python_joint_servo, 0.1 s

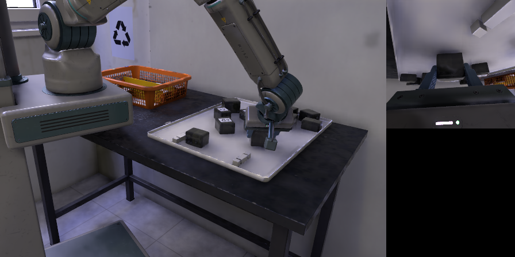R joints 77 60 29 95 22 46 -127, 456 -326 44, 43 54 -72, -78 62 0, 55. Torso joints 521. Base. Camera -158 -853 379, 54 75 -38, 82 -58 3
arm.servo_j([1.340, 1.056, 0.508, 1.663, 0.392, 0.806, -2.223])
arm.gripper.move(0.055)
torso.move(0.521)
base.move(0.000, 0.000, 0.000)

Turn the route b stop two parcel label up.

arm.servo_j([1.343, 1.070, 0.510, 1.654, 0.391, 0.814, -2.236])
arm.gripper.move(0.049)
